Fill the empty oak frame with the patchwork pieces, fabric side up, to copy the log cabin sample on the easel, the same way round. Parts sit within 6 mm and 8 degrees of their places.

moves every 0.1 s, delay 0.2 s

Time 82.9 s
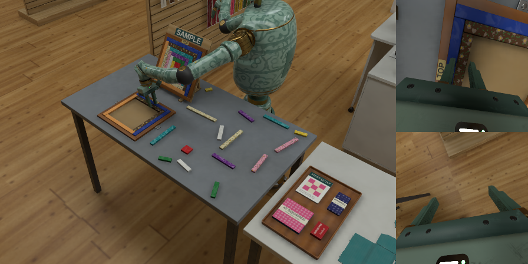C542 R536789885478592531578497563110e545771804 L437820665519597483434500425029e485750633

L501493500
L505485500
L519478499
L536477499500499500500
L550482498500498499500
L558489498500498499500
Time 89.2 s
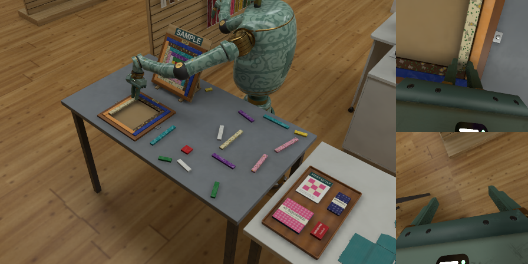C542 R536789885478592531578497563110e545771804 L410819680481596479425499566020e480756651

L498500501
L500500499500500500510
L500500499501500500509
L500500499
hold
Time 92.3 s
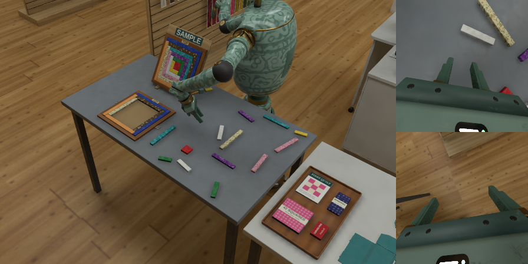C542 R537790885478592531578497563110e545771804 L507809621553585502504500400038e526719594

L545500472502467496500
L544500473502469497500e536486500
L542503474502472497500e535493500
L538505477502477498500e528499500
L527507484501487499500e516503499
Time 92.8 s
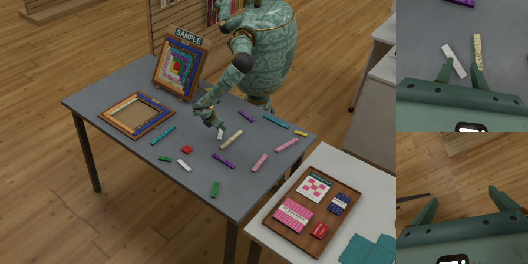C542 R536789885478592531578497563110e545771804 L532810605546580537562501422038e547708592

L516508490500495499500e507505499
L507506496
hold
hold
hold
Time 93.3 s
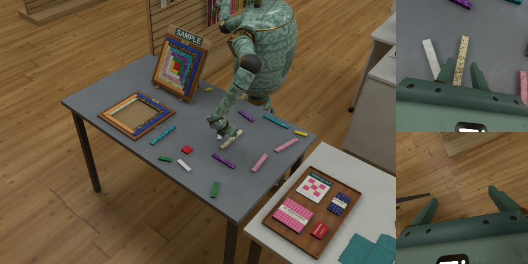C542 R537789885478592531578497563110e545771804 L542813599540579546575500434038e555709591

L500505499
L500510499
L500514500
L500515500
L500513500
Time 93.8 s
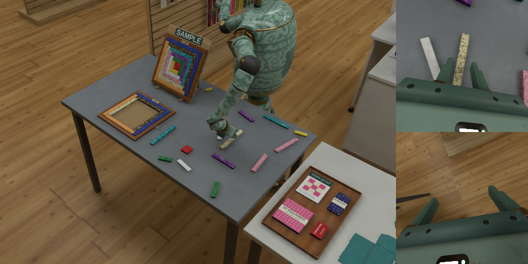C542 R536789885478592531578497563110e545771804 L542816599541579546575500434038e554711591

L500509500
L500506500
L501503500
L501501500
hold
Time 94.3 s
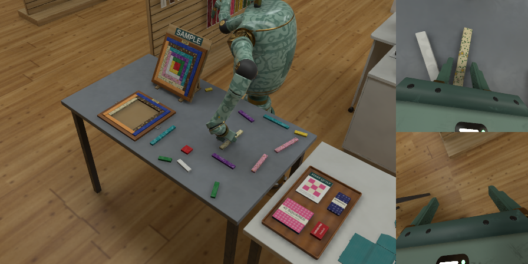C542 R537789885478592531578497563110e545771804 L542822599541579546575500434038e551715590

L500500500500500500473
hold
hold
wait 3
L500492500
L498484500
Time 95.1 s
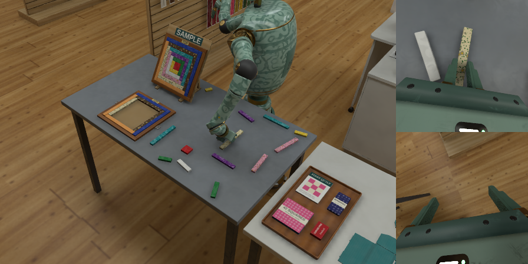C542 R537789885478592531578497563110e545771804 L542822599541579546575500434020e551715590

L490476502500499500500
L478473506500497500500
L460478510500491500500e493494501
L446486513501484500500
L439494514501480500500e485512498
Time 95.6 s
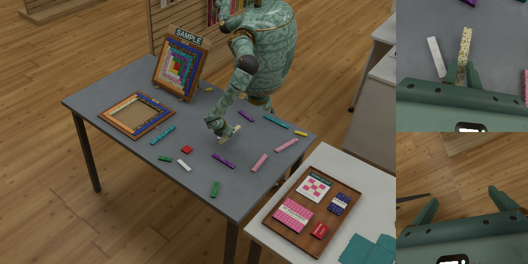C542 R537789885478592531578497563110e545771804 L537813600539580546576500435020e552709591

L437498515500479501500e492523496
L436500515499478501500e494527496
L437500515499478501500e490527497
L436500515500478501500e483523499
L436500514500478501500e479520501
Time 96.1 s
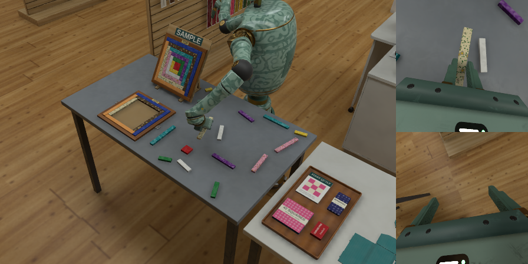C542 R536789885478592531578497563110e545771804 L505809607521580557594500465020e546717590

L436500515499477501500e476516503
L436500515499477501500
L437500515499478501500
L437499514499478501500
L437499514499478501500
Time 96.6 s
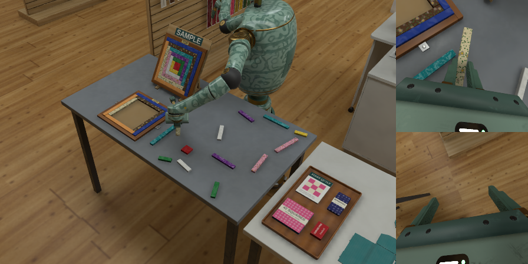C542 R537789885478592531578497563110e545771803 L471809616497580560600500506020e533727591

L436500514499478501500
L437500514499478500500
L437500514499478500500
L437500514499478501500
L439501514499478501500
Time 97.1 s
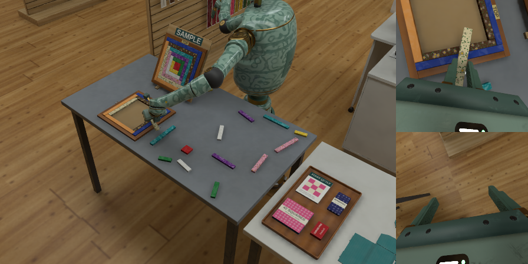C542 R536789885478592531578497563110e545771803 L437809623474581553590499544020e514730598

L443503513499480501500
L450506511499484501500
L466508508499491501500e477517527
L481509504499496501500e486516519
L492506500e495510509
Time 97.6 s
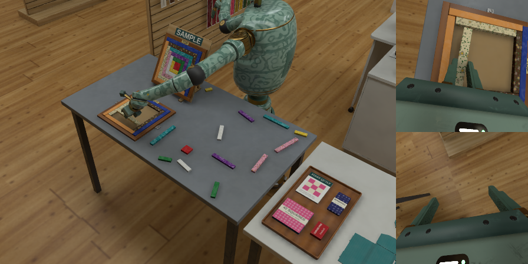C542 R536789885478592531578497563110e545771803 L404811631457581540567499574020e493739616

Le498503503
hold
hold
L500506500
L500511500
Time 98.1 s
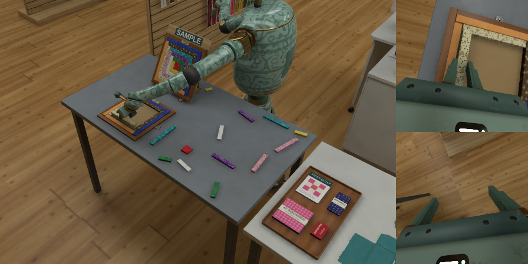C542 R536789885478592531578497563110e545771804 L400813632456581539566500575020e491741619

L500510500e500511504
L500506500
L500502500
L498500501
L499502501501500501500
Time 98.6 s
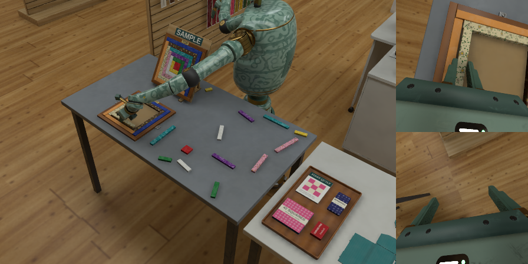C542 R536789885478592531578497563110e545771804 L400818632456581539566500575020e491745621

L500503500502500502500
L499503498502500503500e502508500
L499502496e501509502
Le501506501
L501500499500500500510
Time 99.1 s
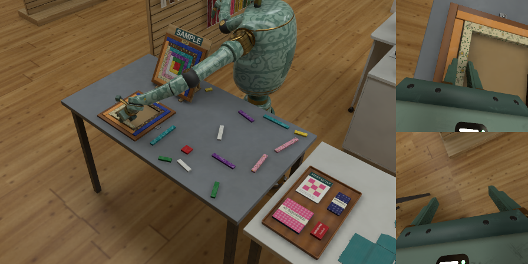C542 R537789885478592531578497563110e545771804 L399819631453579540566500575020e491749622

L501500500500500500509
hold
hold
hold
hold
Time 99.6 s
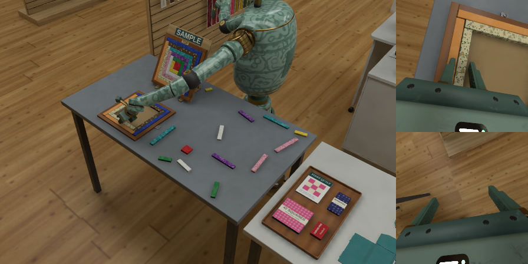C542 R536789885478592531578497563110e545771804 L399819631453579540566500575030e491749622

L502492500
L505484499499502499500
L517479495496511497500
L530479491494522494509
L539484488491529492500
L545491487488534492500
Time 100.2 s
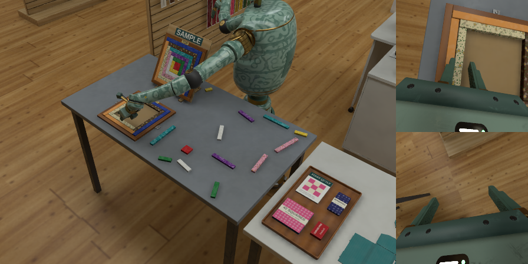C542 R536789885478592531578497563110e545771804 L405813630460582542574501567029e494745617

L547495485486536493500
L547498485485536495500
L547499486485536497500
L547500485485536499500
L547501485485536501500
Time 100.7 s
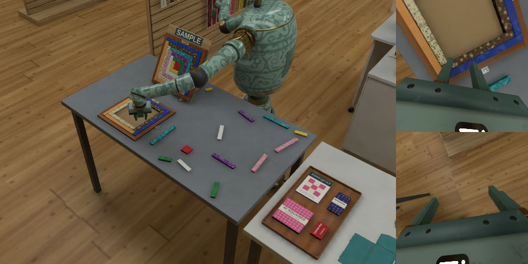C542 R536789885478592531578497563110e545771804 L431809621497595530600502503038e502736607

L546502486485535502500
L543505487487533504500
L538508488489529505500
L527509492493519503500
L517510495497510501500
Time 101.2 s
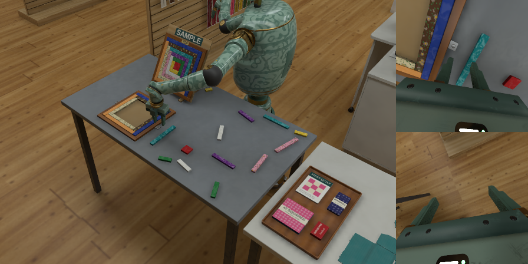C542 R536789885478592531578497563110e545771804 L452811615501600505585501448038e515728598

hold
L502502499500501500500
hold
hold
L501504500
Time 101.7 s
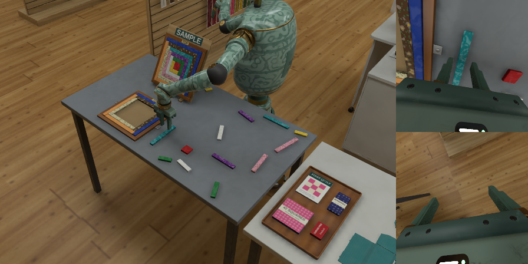C542 R536789885478592531578497563110e545771804 L458814613499600500577501436038e520724596

L501510500
L500514500
L500515500
L500514500
L500510499
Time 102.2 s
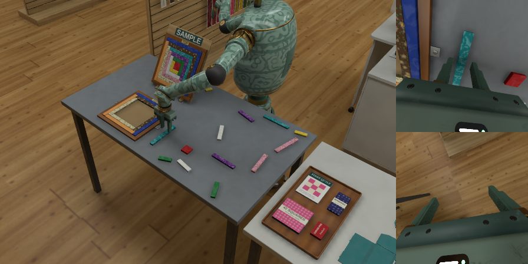C542 R536789885478592531578497563110e545771804 L459819613500600500577501436038e519725596

L501506500
hold
hold
L500500500
L500500500500500500473
hold
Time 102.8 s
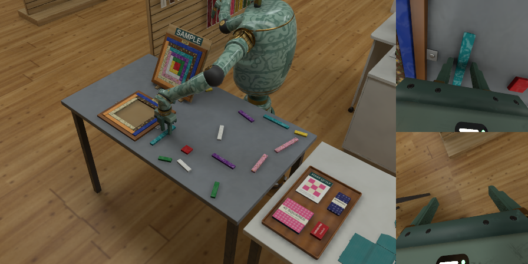C542 R536789885478592531578497563110e545771804 L459823613500600500577501436038e517727597

hold
hold
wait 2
L500493500
L500486500
L496477505
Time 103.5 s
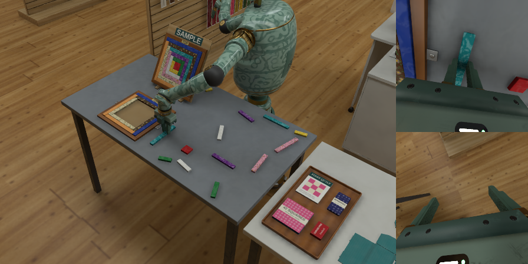C542 R536789885478592531578497563110e545771804 L459823613500600500577501436021e517727597

L491471512
L480474524499501501500
L471482536
L465491542499501501500
L464500543498501501500
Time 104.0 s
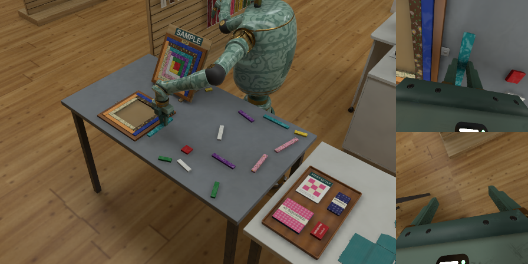C542 R537789885478592531578497563110e545771804 L454812618499600500577501436021e517726597

L468506540498501501500
L474510533499501502500
L483511521
L491510510
L497507504
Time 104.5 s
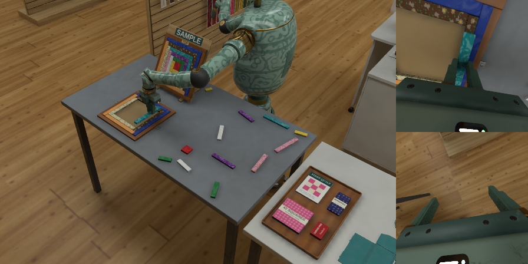C542 R536789885478592531578497563110e545771804 L436812640498600498576500435021e500738609

hold
hold
hold
L501506499500501500500
L500512499
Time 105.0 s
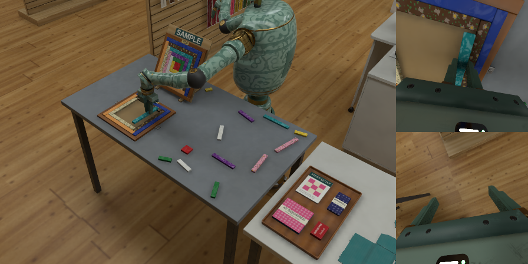C542 R536789885478592531578497563110e545771804 L434815643497600498576501434021e498740612

L500510500e497500503
L501505501
L502502501
L503501502
L502501502501500499500
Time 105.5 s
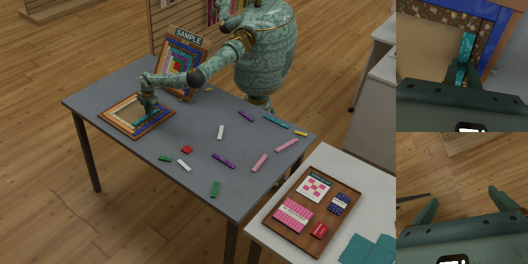C542 R536789885478592531578497563110e545771804 L434819643497600498575501434021e497741613

L501503501502500498500
L502503499502500498500
L503502497502500499500
hold
L499500499500500500510
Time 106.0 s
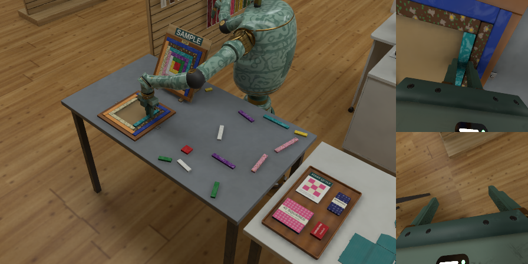C542 R536789885478592531578497563110e545771804 L435821643499600500575501434021e497741613

L499500500500500500509
hold
hold
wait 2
L500493499
L502484499
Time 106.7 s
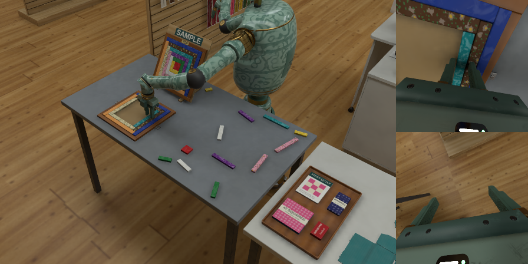C542 R536789885478592531578497563110e545771804 L435821643499600501575501434030e497741613

L508471497500505500500
L517462493500510500500
L529460488500513500500
L540463483500515499500
L548470480500517499500
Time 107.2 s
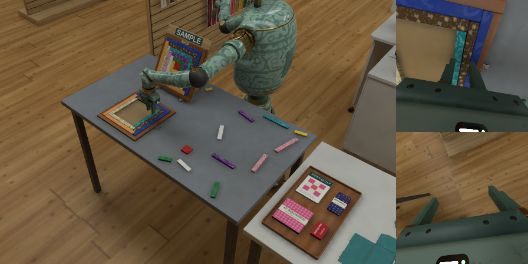C542 R536789885478592531578497563110e545771804 L438810641499600501570501429030e501736608

L551478479500517499500
L550486480500515499500
L545491482500513499500e540479487
L533496487500509499500e530487492
L520498492500504499500e518493496
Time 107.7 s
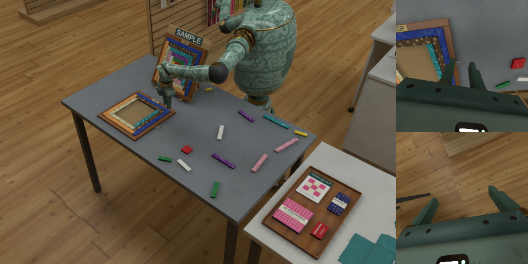C542 R537789885478592531578497563110e545771804 L463795631498600500546501411030e523721594

L510499496
hold
hold
L500500500
B500500501
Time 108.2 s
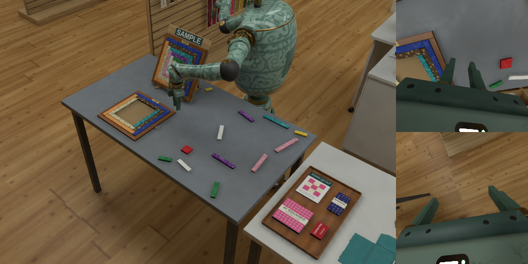C542 R537789885478592531578497563110e545771804 L473794627499600500539500408030e533717592

B502495508
B507486520
B511476534
B515467547
B519460557
B522454565
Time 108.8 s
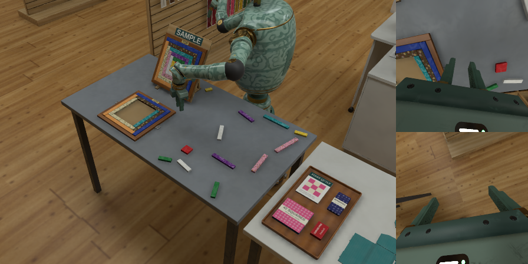C542 R526789888476592530574497567110e540771807 L478794626499600500544500410030e540717595

B524451570
B525450573
B524452570
B522455565
B519459558
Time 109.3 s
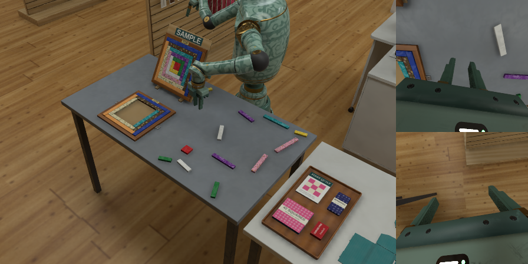C542 R484790894470592523555497583110e517771819 L502794629499600500565500424030e570717614

B515466548
B511475535
B507485522
hold
hold
